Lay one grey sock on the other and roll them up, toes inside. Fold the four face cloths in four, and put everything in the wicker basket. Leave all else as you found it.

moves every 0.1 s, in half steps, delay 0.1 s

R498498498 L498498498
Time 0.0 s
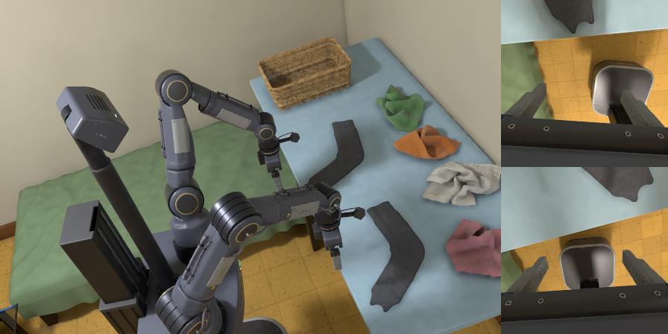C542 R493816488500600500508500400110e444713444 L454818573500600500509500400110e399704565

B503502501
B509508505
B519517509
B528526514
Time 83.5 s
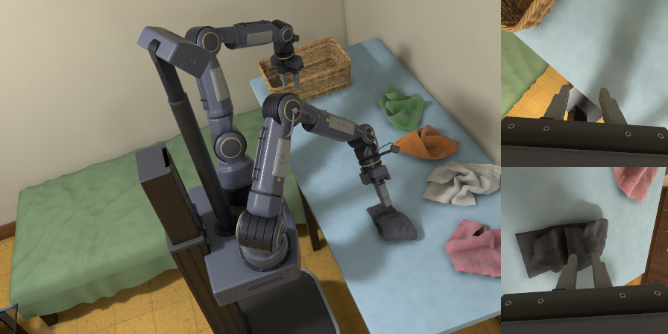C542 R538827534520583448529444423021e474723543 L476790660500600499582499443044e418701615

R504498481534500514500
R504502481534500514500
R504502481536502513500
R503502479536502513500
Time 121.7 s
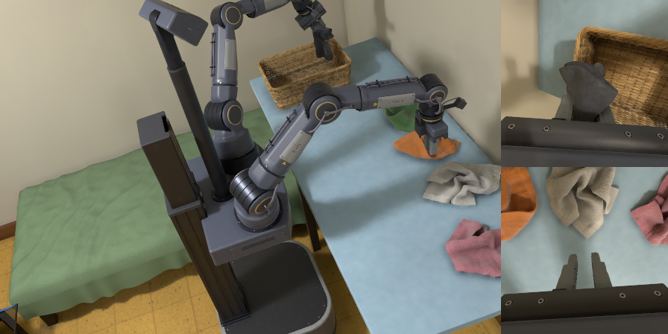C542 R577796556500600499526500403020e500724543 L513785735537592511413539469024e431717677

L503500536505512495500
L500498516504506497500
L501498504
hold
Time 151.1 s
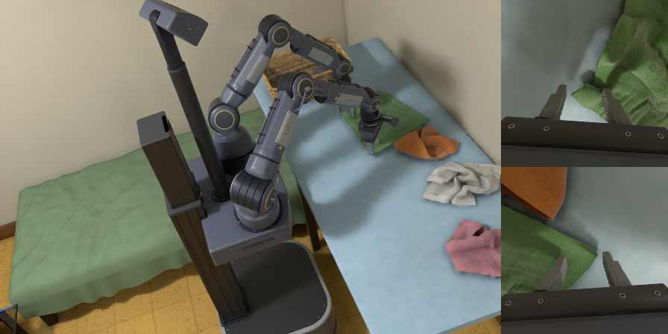C542 R541842615502600503455503411053e483737584 L523842671503600498584496446052e471726653

R500514500 L501514496
R500502498
hold
hold
hold
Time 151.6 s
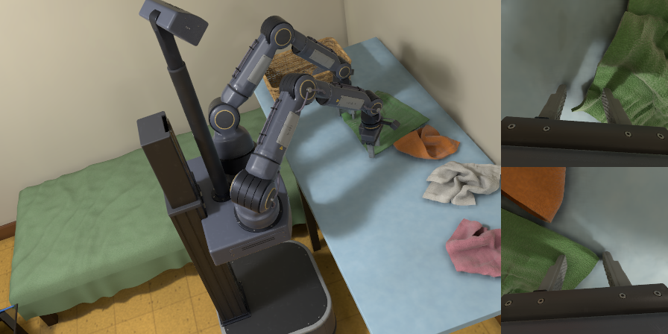C542 R541845615502600503455504411053e484738585 L523845670503600498584496445052e473728654

R498500498
R498504498 L498502498
R498506498 L498504498
R500506498 L498506498
R500506498 L500506498
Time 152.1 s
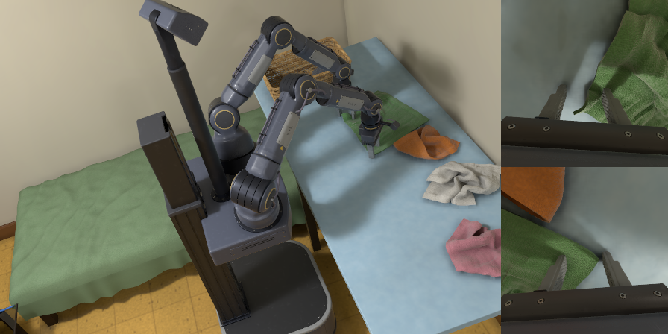C542 R541846615502600503455504411053e484739585 L523846670503600498584496445052e473728654

R500506498
hold
hold
R500506500498500500493 L500504498500500502493
R500506502 L503504496
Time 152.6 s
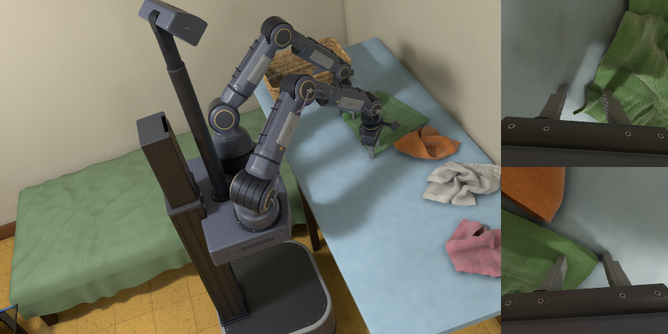C542 R541846615502600504455504411052e485739585 L523846670503600498584496445052e473728654

R503506506 L505504493
R503506506 L507504493
R501504504498500502493 L505504493502500500493
R501506506 L507504491
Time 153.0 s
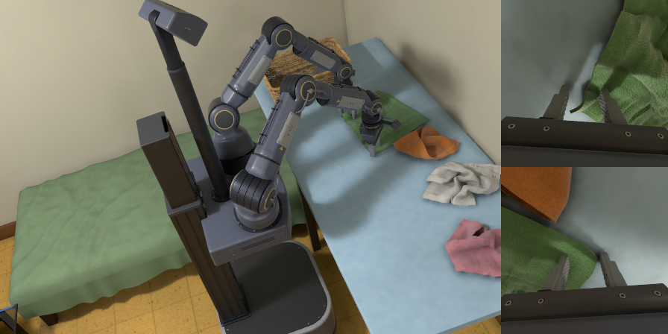C542 R542846616502600503455504411045e485740585 L525846670503600497584496445044e474729654

R501506504500500500493 L505504493500500502493
R503506506 L507504493500500502500
R503506506498500500493 L505504493502500502493
R503506506 L507504491
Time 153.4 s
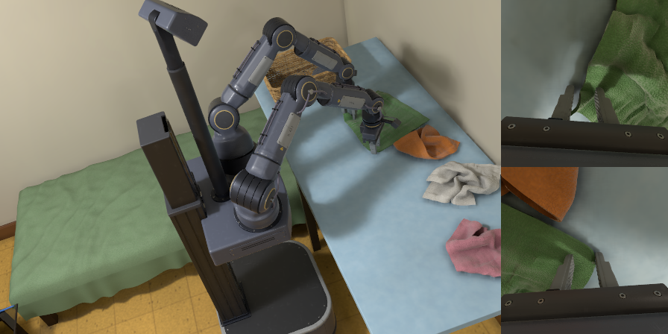C542 R543846618502600504455504411031e485741586 L526846669503600498584496446030e474729653

R500506502498500502493 L503504494500500500493
hold
R498506498500502500493 L498504498500500502493
hold
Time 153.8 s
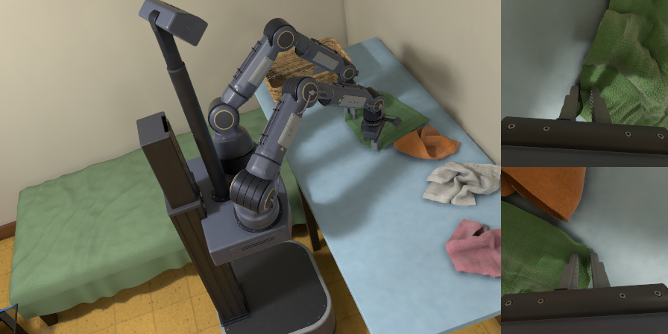C542 R543846619502600503455504411017e486743586 L528846668504600498584496446017e475729652

R497506496498500500496 L498504498500500502495
hold
R497506494500500502497 L498506498500500500497
hold
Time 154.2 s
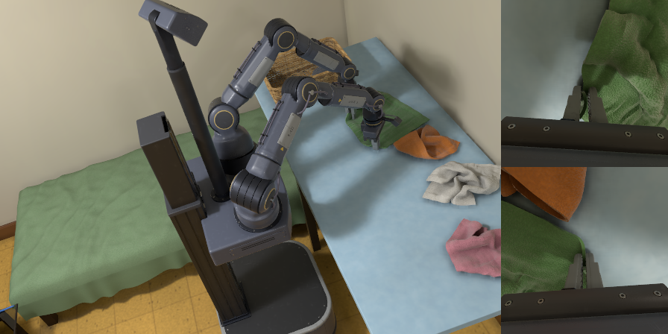C542 R543846620502600503455504411003e486742586 L528845668503600498584496446009e475730652

R497506496498500500500
hold
L496506499500500502497
R497506496500500500504 L496506499500500502504
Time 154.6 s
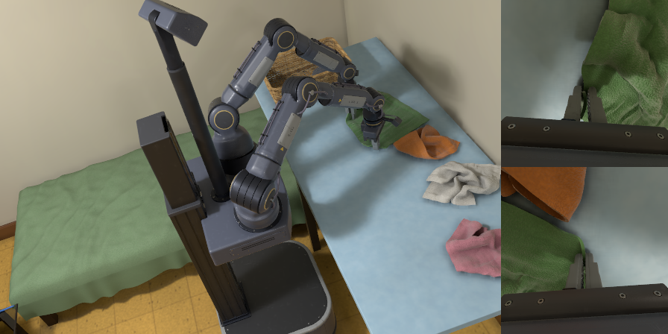C542 R543846620502600503455504411003e486743586 L528845668503600498584496446009e475729652

L496506499500500500504
hold
hold
R495494495498500502500 L496494499
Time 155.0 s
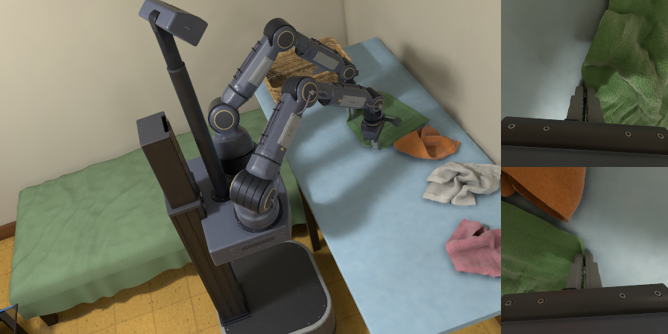C542 R543846620502600504455504411003e486742586 L528845668504600498584495446004e475729652

R493480495 L496480499503502504500
R491460493496500503500 L497460496503502504500
R491442489 L497442496503500504500
R488432485496500503500 L496432497503498504500
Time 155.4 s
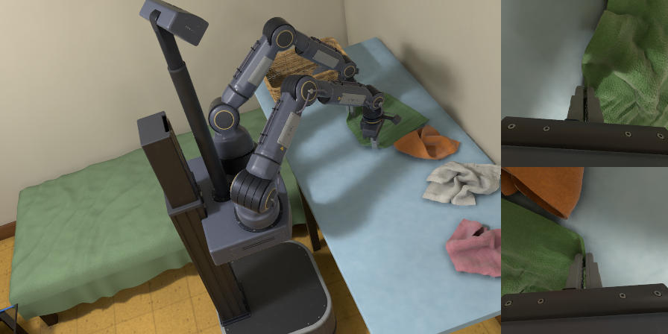C542 R543842619501600502455502411003e484740585 L528842668502600498583497445003e473727651

R486426484494500503500 L495428493503500504500
R483424480 L492424487503500504500
R481422476 L488422483502500502500
R478424471 L480424474
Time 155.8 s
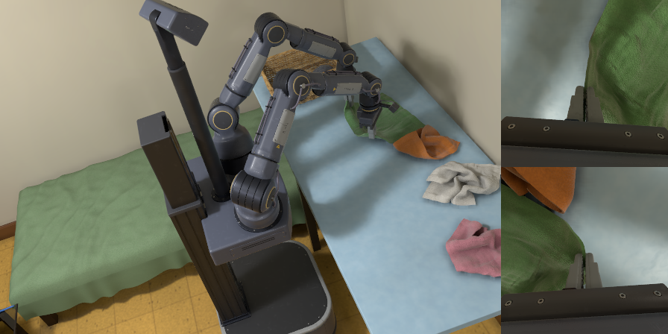C542 R540827616500600499455499411003e480731582 L527826666500600500584500445003e467720647

R475426465 L478426469
R475428461 L473428461
R472432459e466456468 L468432458
R470434456e463458466 L466434456
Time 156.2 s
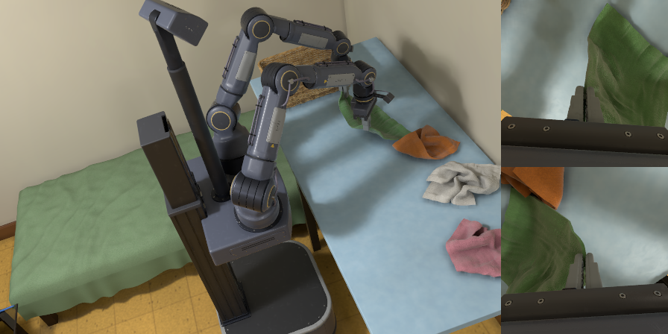C542 R535811609500600500455499411003e473719574 L522811660500600500584500445003e457711644

R468440456 L466440456
R468446454 L466446454
R466452454 L464452454
R463454452 L461454453
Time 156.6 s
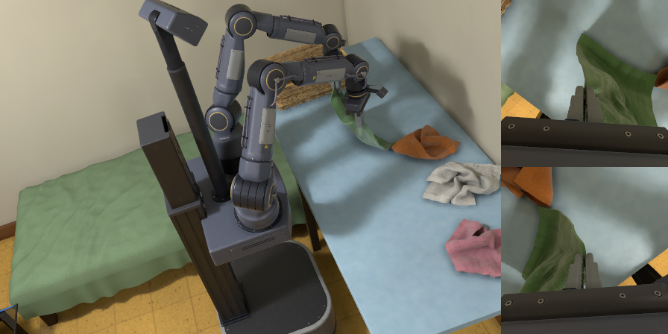C542 R529798600500600500455499411003e465710566 L515798651500600500584500445003e446704641

R461456451 L459456451
R457458447 L457458449
R454460445 L453460448
R452464444 L453464446
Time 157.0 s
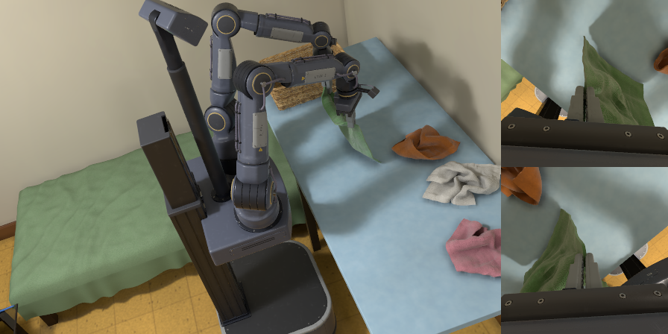C542 R521788590500600500455500411003e456702554 L507788641500600500584500445003e434700641

R450466442 L450466444
R448468440 L446470441
R446470439 L444472439
R448478442 L448478442
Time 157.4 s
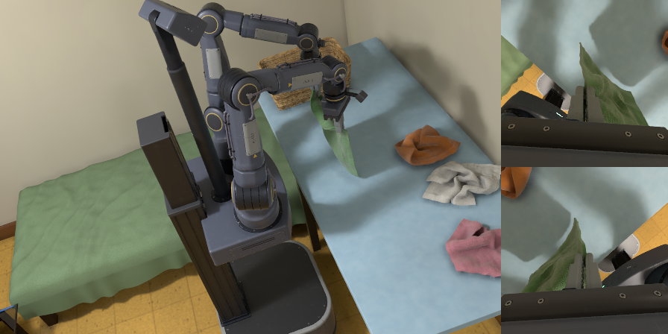C542 R510781578500600500455500411003e448697538 L496781629500600500584500445003e423698642

R453484450e477496420 L455482449
R465488462e486500439 L465488462
R474492473 L474492473
R486496486 L486498486
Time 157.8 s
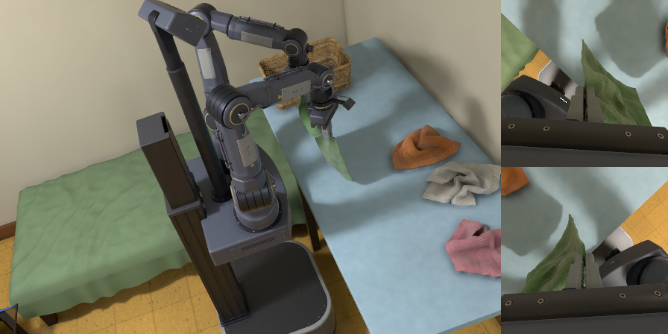C542 R501777567500600500455500411003e443696520 L487778619500600501584501445003e416698645

hold
L498498500
hold
hold
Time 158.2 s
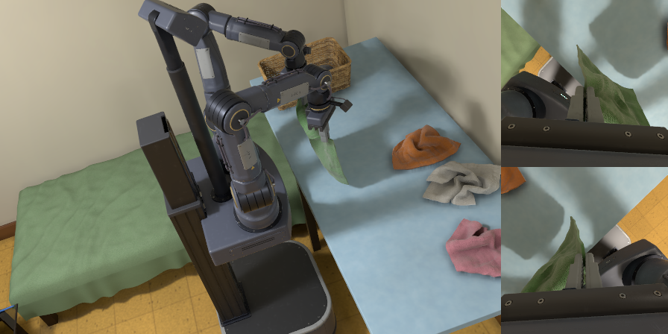C542 R499777566499600499455499411003e443696517 L485777617499600500584501445003e415698645

hold
L498500500
R498500500
L498500500
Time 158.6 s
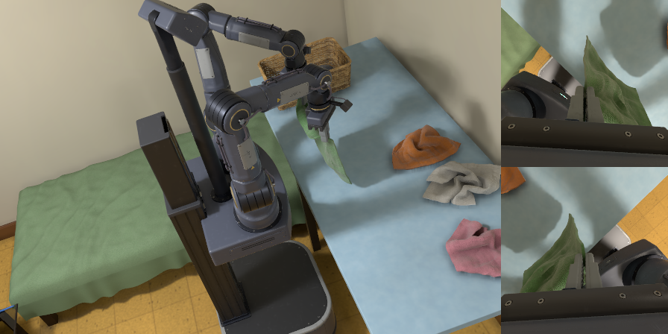C542 R499777566499600499455499411003e443696517 L485777617499600500584501445003e415698645

hold
hold
hold
hold
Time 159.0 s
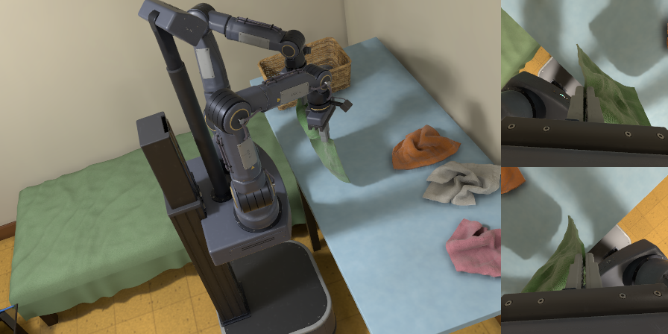C542 R499777566499600499455499411003e443696517 L485777617499600500584501445003e415698645

hold
hold
hold
hold
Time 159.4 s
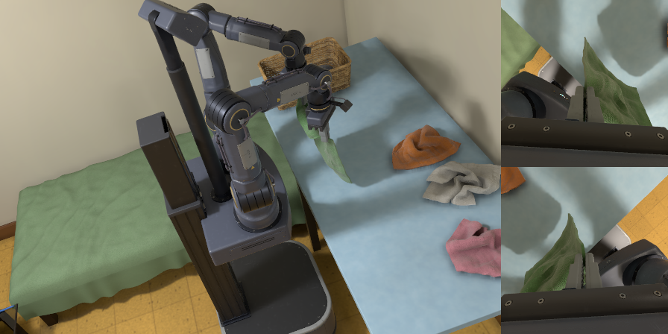C542 R499777566499600499455499411003e443696517 L485777617499600500584501445003e415698645

hold
hold
hold
hold
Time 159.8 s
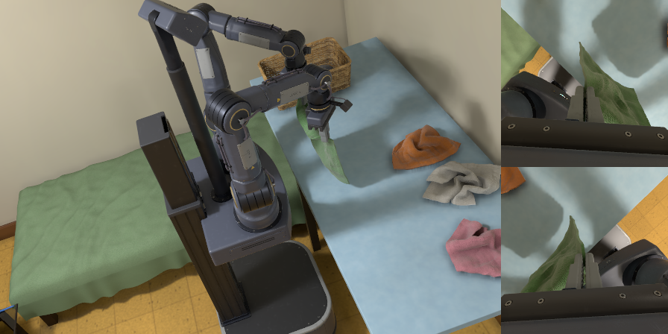C542 R499777566499600499455499411003e443696517 L485777617499600500584501445003e415698645

hold
hold
hold
hold
